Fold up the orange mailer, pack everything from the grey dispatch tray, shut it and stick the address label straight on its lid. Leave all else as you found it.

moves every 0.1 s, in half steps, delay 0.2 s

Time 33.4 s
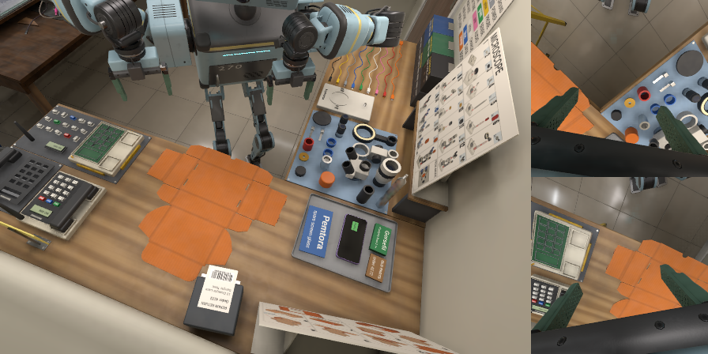C557 R426642406500600499596501527110e365596453 L528653419501600500596499527110e594612455

hold
R500496500 L500496500
R500488500e501488504 L500488500e500510492
R500478500e503474506 L499478501e499512487
R500468500e501464507 L500468500e498500489
R499460501e502458509 L500458500e495490491
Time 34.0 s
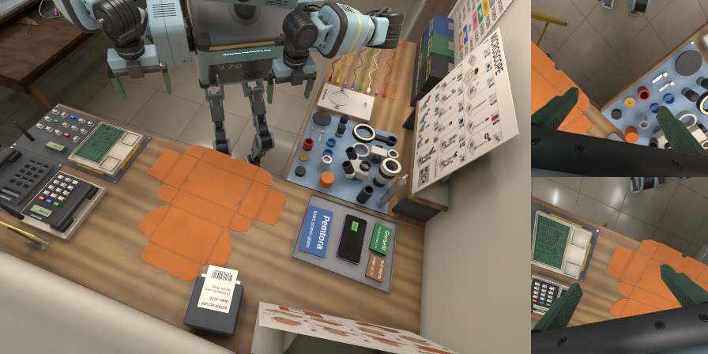C557 R426640406500600499596501527110e365595453 L528651419501600500596500527110e594613454

R499452501500500500500e505454509 L500450500e493484493
R501452501e504456507 L500452500e493480495
R501456501e503458506 L500458500497500500500e496476498
R500460500e503458506 L500462500e497474500
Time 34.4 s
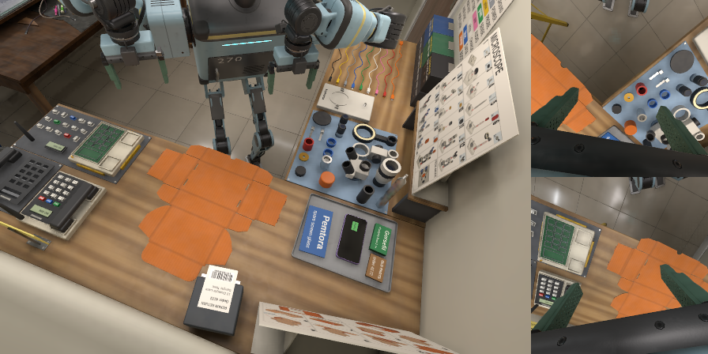C557 R426631406500600499596501527110e366586455 L528641420501600500596500527110e593611452

R499462499497500500500e501458507 L499462501e496472501
R500462500e501458507 L500460500e494470500
R500462500500500500500e503456506 L500462500e496470501
R500458500e504454504 L500458500e494466503
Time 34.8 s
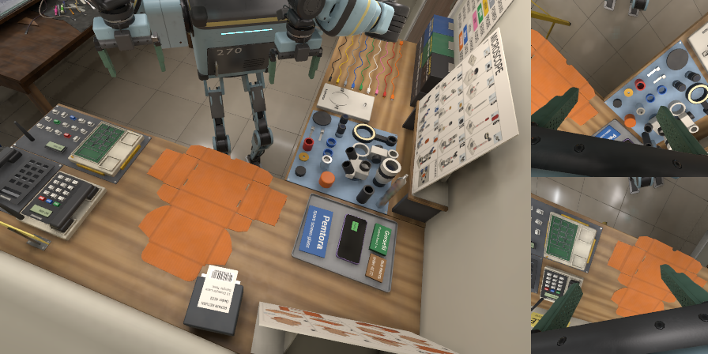C557 R426622406500600498596501527110e367576457 L528632420501600499596500527110e592605452

R499458501e503454506 L500460500e496466504
R499456501e501452507 L500458500e494464505
R500456500e502450509 L500456503e495462507
R501456501499500499500e502450509 L500454503e494460508
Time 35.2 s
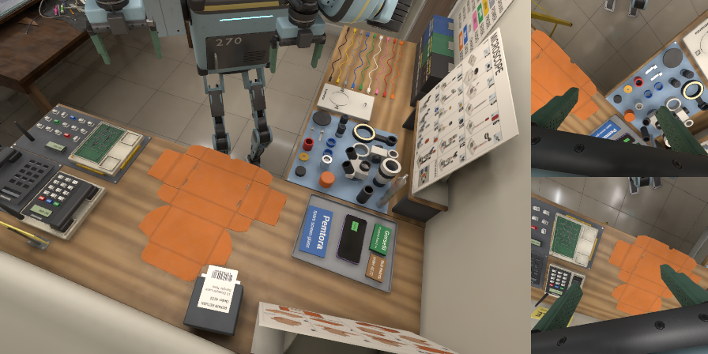C557 R426613406500600498596501527110e368566458 L528623420501600499596500527110e591598452

R501458501e502450509 L500456500499500499500e494460508
R499458501e504450507 L500458500e494460511
R499458501499500501500e505448509 L500458500e492462512
R500458500e505446509 L499458501e492460515
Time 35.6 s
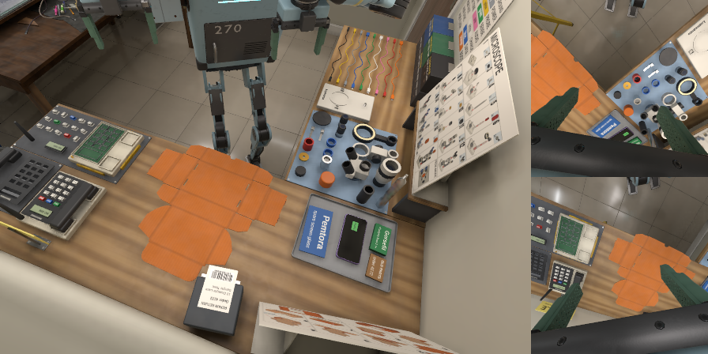C557 R426603407500600498596500527110e368555460 L528613420501600498596499527110e589589454

R500460500e507446510 L499460501e492458518
R500462500e508448509 L500464500e491462519
R499466499e510450508 L500468497e489466521
R500474497503500500500e511452506 L500474497501500501500e489468524
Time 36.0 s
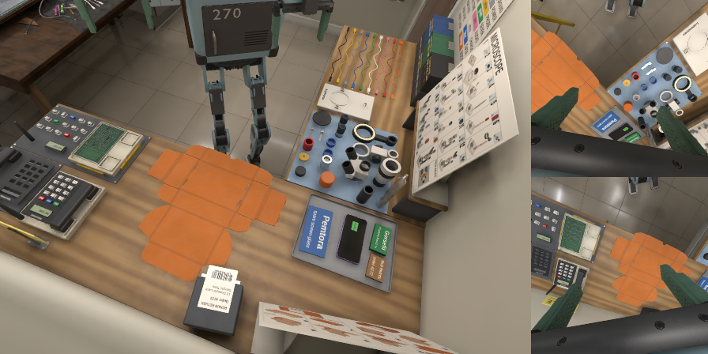C557 R426594407500600497596501527110e370543462 L528604420501600498596499527110e588580457

R500488497e511464501 L500488497e489482521
R500500494 L502502496503500500500e494500508
R500504494501500501500 L502506496
hold
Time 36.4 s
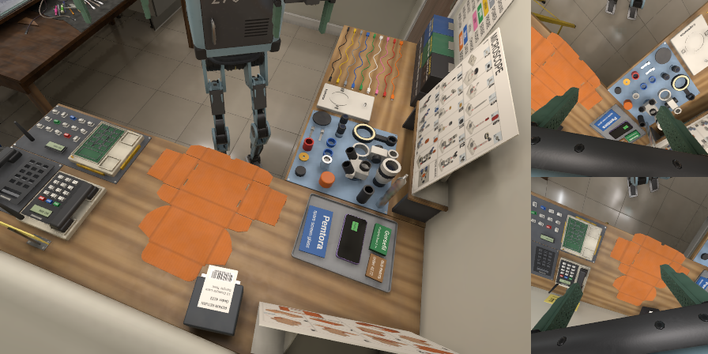C557 R426589406500600498596501527110e372534463 L528599420501600499596499527110e585573461

hold
L498494504499500501500
hold
L500498500 B504499495
